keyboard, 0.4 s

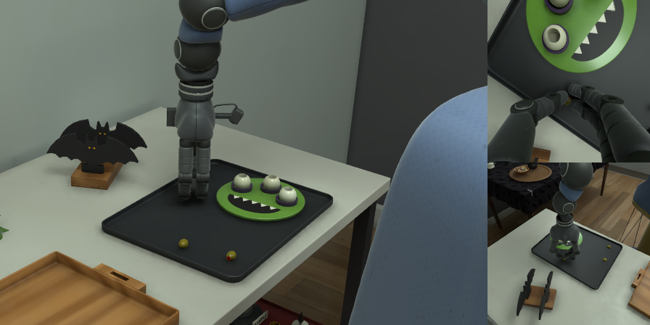R -57 644 1278, 0 100 0, 8 0 -100, 1, tips 0 -12 177, 15 8 177, -15 14 178. Camera 670, 2 42 91, 100 -6 0

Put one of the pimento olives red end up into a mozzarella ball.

> d15 r44 s1 e24 j4 x1 thumb 0 -1 1
